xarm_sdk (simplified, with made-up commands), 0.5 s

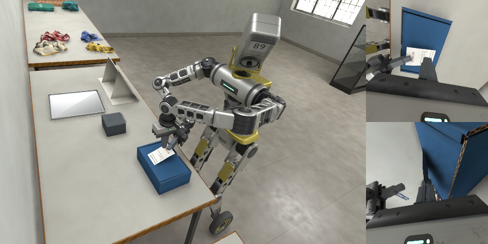R 418 -7 113, 87 43 -23, -26 1 -97, 0. L 483 35 199, 0 0 -100, 100 -5 0, 0. Base. Camera 939 657 892, -53 -61 -58, -81 57 14
right.set_servo_cartesian([417.5, -6.8, 113.5, -103.4, 6.8, -65.4])
right.set_gripper_position(1)
left.set_servo_cartesian([483.4, 35.3, 198.6, -180.0, 0.1, 87.0])
left.set_gripper_position(0)
base.move(0.0, 0.0, 0.0)

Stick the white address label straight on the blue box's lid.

right.set_servo_cartesian([413.6, -7.0, 96.4, -103.5, 6.8, -65.4])
right.set_gripper_position(100)
left.set_servo_cartesian([483.3, 35.3, 198.7, -180.0, 0.1, 87.0])
left.set_gripper_position(3)
